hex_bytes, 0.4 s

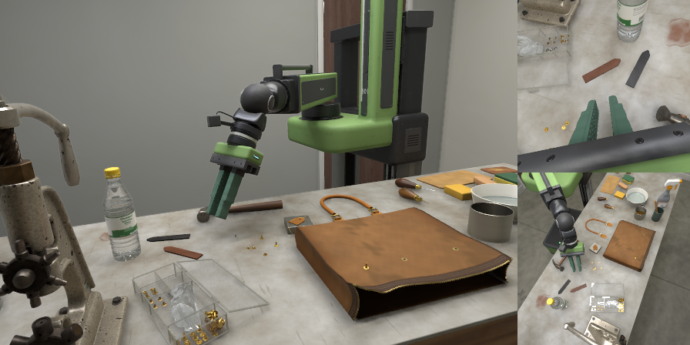R -103 268 658, -38 85 -37, -70 0 71, 20. Camera 330, -2 28 96, 100 6 0

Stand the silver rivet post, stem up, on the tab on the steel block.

7C97587DB80281181BD16
